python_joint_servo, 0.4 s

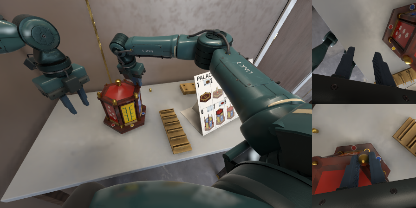R joints 99 24 -101 71 -100 90 -81, 602 -196 199, 20 -28 -94, -79 -61 2, 18. L joints 115 19 -106 88 114 -85 96, 470 52 260, 0 1 -100, 53 -85 -1, 34. Torso joints 374. Base. Head -28 43. Camera 103 -38 528, 65 -34 -68, -46 -89 0
right.servo_j([1.728, 0.420, -1.760, 1.235, -1.739, 1.571, -1.418])
right.gripper.move(0.018)
left.servo_j([2.007, 0.330, -1.851, 1.533, 1.982, -1.478, 1.684])
left.gripper.move(0.034)
torso.move(0.374)
base.move(0.000, 0.000, 0.000)
head.move(-0.482, 0.742)

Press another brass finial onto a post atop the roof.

right.servo_j([1.727, 0.417, -1.764, 1.238, -1.743, 1.572, -1.414])
right.gripper.move(0.034)
left.servo_j([2.006, 0.330, -1.851, 1.532, 1.982, -1.478, 1.683])
head.move(-0.481, 0.742)
